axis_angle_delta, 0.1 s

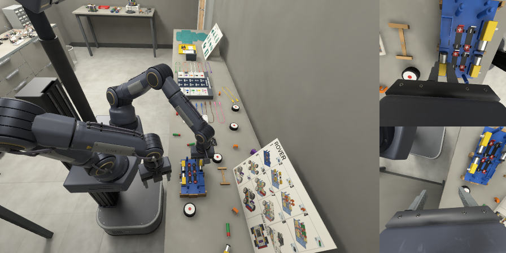R 294 -266 191, 0 0 -100, 95 32 0, 80. L 495 -113 70, 0 -4 -100, -100 0 0, 17. Base. Camera 379 -607 853, 7 70 -71, 100 -5 4

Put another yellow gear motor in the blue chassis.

right position: 0.0 0.0 0.0
left position: -0.1 0.2 -0.3; rotation: 1.00 0.09 0.00 0.6; gripper: 0.0
base: 0.0 0.0 0.0
